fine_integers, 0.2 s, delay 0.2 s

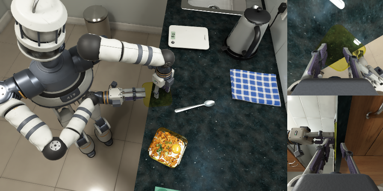R 272 272 914, 50 87 -1, 0 -1 -100, 32. L 319 351 935, 0 0 -100, 16 -99 0, 49. Camera 693 -20 1766, -42 30 -86, 58 81 0
27193,27223,91447,-15379,4078,-4112,3246,31873,35073,93488,-31290,-2462,-12,4926

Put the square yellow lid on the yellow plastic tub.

27224,27262,91430,-15387,4078,-4100,50,31928,35029,93272,-31336,-2466,-20,4962
